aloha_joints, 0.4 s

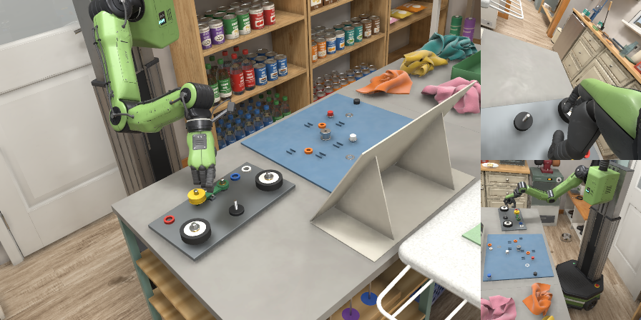R joints 25 32 91 -96 52, 546 -444 98, -1 0 -100, 49 -87 -1, 21, tips 17 22 106, 17 72 108, 6 44 74, -10 41 65. Torso joints 697. Base. Camera 1133 -1176 760, -47 70 -54, 86 49 -12
[0.437, 0.554, 1.596, -1.676, 0.912, 0.22, 0.017, 0.022, 0.106, 0.017, 0.072, 0.108, 0.006, 0.044, 0.074, -0.010, 0.041, 0.065, 0.697, 0.000, 0.000, 0.000]

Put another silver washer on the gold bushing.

[0.441, 0.551, 1.597, -1.679, 0.909, 0.22, 0.017, 0.022, 0.107, 0.017, 0.072, 0.108, 0.006, 0.044, 0.074, -0.010, 0.041, 0.065, 0.697, 0.000, 0.000, 0.130]
